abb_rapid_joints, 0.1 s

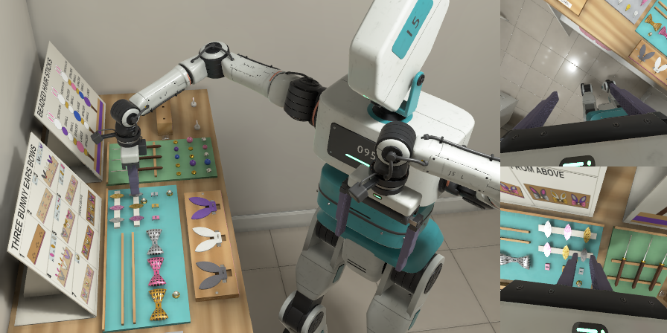R joints 106 95 -119 86 -90 78 32, 328 -613 54, -1 1 -100, -66 -75 0, 29. L joints 134 37 -98 109 129 -97 72, 347 136 358, 0 0 -100, 0 -100 0, 128. Torso joints 365. Base. Camera 1140 437 1235, -60 -47 -65, -64 77 4
T_ROB_R: MoveAbsJ [106.4,95.3,-118.6,86.3,-90.3,78.0,32.4], vmax, fine, tool0;
T_ROB_R: g_MoveTo 29.5;
T_ROB_L: MoveAbsJ [133.8,37.1,-97.6,108.6,129.0,-97.2,71.6], vmax, fine, tool0;
T_ROB_L: g_MoveTo 128.0;
Set_torso [364.7];
Set_base [0.0,0.0,0.0];

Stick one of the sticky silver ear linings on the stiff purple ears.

T_ROB_R: MoveAbsJ [105.6,94.9,-119.3,85.9,-90.4,76.3,32.4], vmax, fine, tool0;
T_ROB_L: MoveAbsJ [133.8,37.1,-97.6,108.5,129.0,-97.2,71.6], vmax, fine, tool0;
Set_base [0.1,0.0,0.0];
